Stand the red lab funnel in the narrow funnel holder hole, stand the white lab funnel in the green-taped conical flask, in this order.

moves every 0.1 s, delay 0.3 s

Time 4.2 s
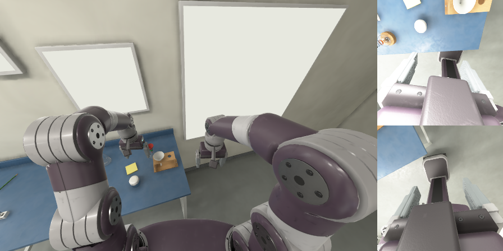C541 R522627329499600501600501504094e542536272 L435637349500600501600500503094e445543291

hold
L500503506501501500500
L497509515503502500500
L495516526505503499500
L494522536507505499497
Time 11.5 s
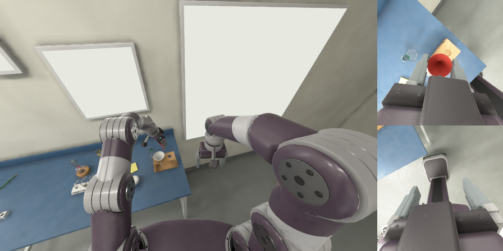C541 R522627329499600500600501504094e543536271 L460661391524594524570501428050e448568320

L502509498
L500502499500501499500
hold
L500499498500500500500
L500500499
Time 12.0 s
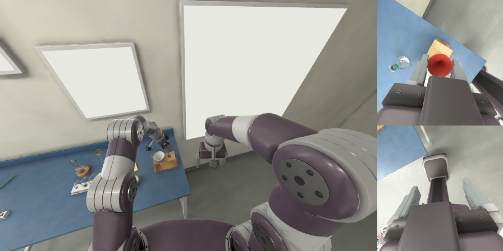C541 R522627329499600500600501504094e543536271 L466668387527594521560500420050e451570322

L502504500
L503509501
L502514501
L501518500501500500500
L501523499
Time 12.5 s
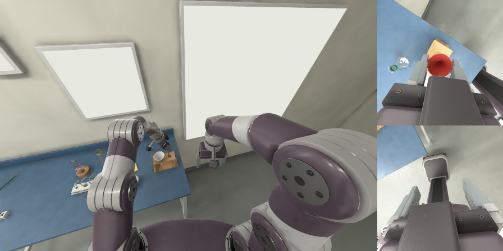C541 R522627329499600501600501504094e543536271 L467670388527594520560500420050e451571323

L501527499
L500526499
L500522498
L500515498
L500510498
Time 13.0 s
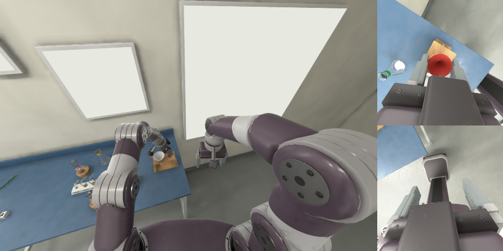C541 R522627329499600501600501504094e543536271 L467683388527594521559500420050e451579327

hold
L500500499
hold
hold
L500500499500500500511
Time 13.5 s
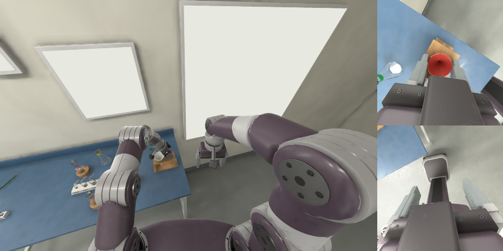C541 R522627329499600501600501504094e543536271 L467689388527594521560501420050e451584329

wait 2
L500498499
L500494499
L500487499
L496478498500498500513
L488471496499495500500
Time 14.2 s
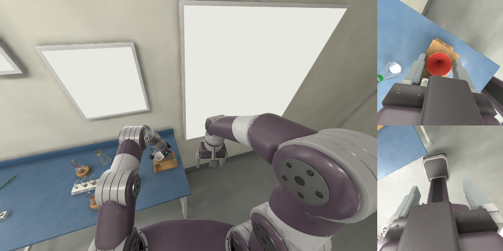C541 R522627329499600500600501504094e543536271 L467689388527594521560501420061e451585329

L478473493499493500529
L466485490499491500500
L465496490499491500500
L473500492499493500500
L484499495500496500500
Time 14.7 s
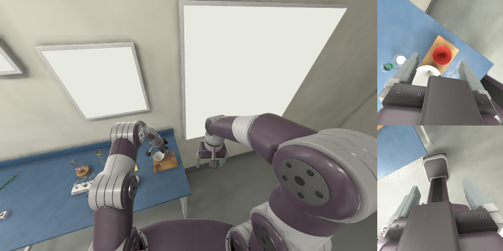C541 R522627329499600500600501504094e543536271 L461678387526594523565501424092e448575325

L494499497
hold
hold
hold
L500505498
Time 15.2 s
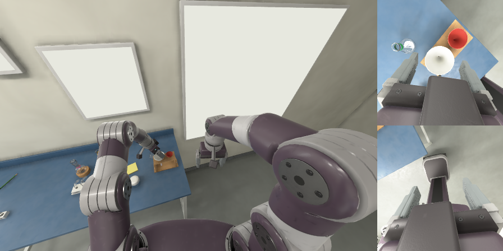C541 R523627329499600500600501504094e543536271 L450677384524594525573500431092e442573322

L500511498500499501500
L500515499
L501517499500500500500
L501515499
Re500500500 L500511499e499506507
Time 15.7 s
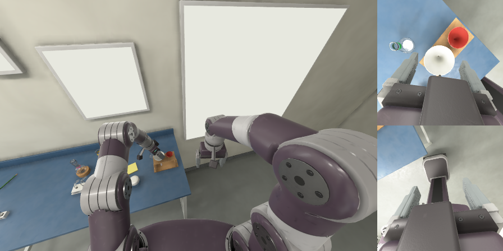C541 R523627329499600501600501504094e543536271 L449680384523594525573500432092e442575323

L500506498
hold
hold
L500498499500500500497
hold
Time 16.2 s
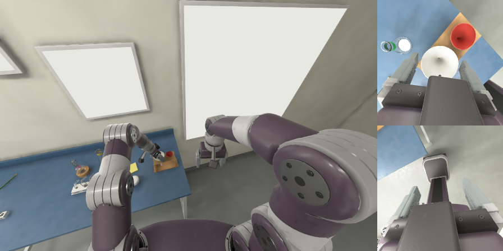C541 R522627329499600501600501504094e543536271 L450687383523594524573500432092e442579326

L500499499500500500497
hold
L501499499500500500497
hold
L500499499500500500497
